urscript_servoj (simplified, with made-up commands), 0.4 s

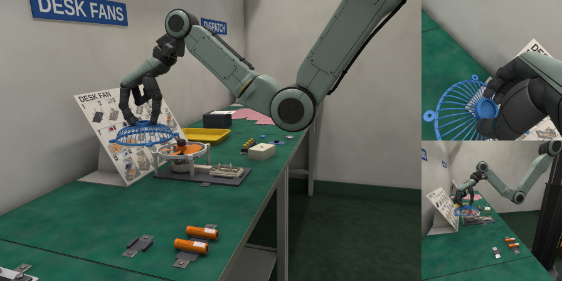R joints 3 26 107 8 -95 -10, 687 19 1001, 1 0 -100, 98 18 1, 36, tips 20 26 149, 31 80 150, 8 81 150, -13 52 68. Torso joints 664. Base. Camera 180 750 1156, 38 -89 -25, -92 -38 -6
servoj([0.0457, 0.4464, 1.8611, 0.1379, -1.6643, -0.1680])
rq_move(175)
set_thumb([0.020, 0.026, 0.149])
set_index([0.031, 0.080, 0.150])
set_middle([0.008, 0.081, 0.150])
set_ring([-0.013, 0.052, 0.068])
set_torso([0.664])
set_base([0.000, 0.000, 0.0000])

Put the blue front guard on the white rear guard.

servoj([0.2546, 0.4155, 1.8769, 0.2822, -1.6936, -0.3509])
rq_move(207)
set_thumb([0.020, 0.033, 0.148])
set_index([0.031, 0.076, 0.149])
set_middle([0.007, 0.077, 0.149])
set_base([0.000, 0.000, -0.0004])
